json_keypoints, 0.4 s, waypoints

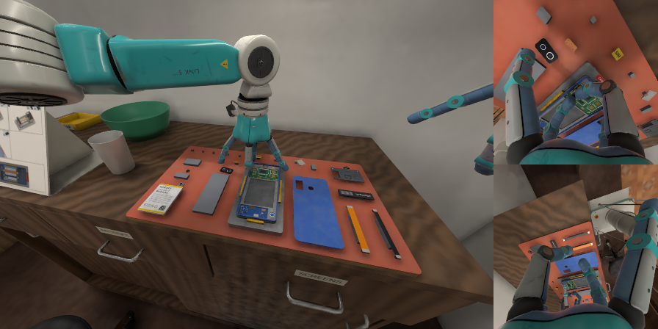R 361 -218 186, 1 1 -100, -47 89 0, 16, tips 0 -15 123, 96 0 109, 0 15 123, -96 0 109. L 478 78 51, 0 0 -100, 100 3 0, 4, tips 0 8 112, 76 0 122, 0 -9 112, -81 0 120. Base. Camera 161 19 291, 78 18 -60, 22 -98 0
{"right": {"points": [360.4, -218.5, 306.2, 369.8, -233.6, 186.2, 353.0, -201.5, 186.3], "thumb": [0.0, -14.9, 123.1], "index": [96.0, 0.0, 108.8], "middle": [0.0, 14.8, 123.1], "ring": [-95.9, 0.0, 108.8]}, "left": {"points": [477.7, 78.3, 171.0, 489.5, 78.8, 50.9, 465.7, 78.1, 51.0], "thumb": [0.0, 8.1, 111.5], "index": [76.0, 0.0, 121.6], "middle": [0.0, -9.0, 111.7], "ring": [-80.6, 0.0, 120.2]}, "base": [0.0, 0.0, 0.000]}

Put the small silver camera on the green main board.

{"right": {"points": [360.7, -218.5, 306.3, 370.2, -233.6, 186.2, 353.4, -201.6, 186.3], "thumb": [0.0, -14.8, 123.1], "index": [96.6, 0.0, 108.8], "middle": [0.0, 14.3, 123.6], "ring": [-96.5, 0.0, 108.8]}, "left": {"points": [467.2, 69.9, 159.8, 476.9, 70.4, 39.8, 456.9, 70.0, 39.8], "thumb": [0.0, 1.9, 107.0], "index": [75.5, 0.0, 122.0], "middle": [0.0, 0.5, 105.1], "ring": [-85.1, 0.0, 117.1]}}
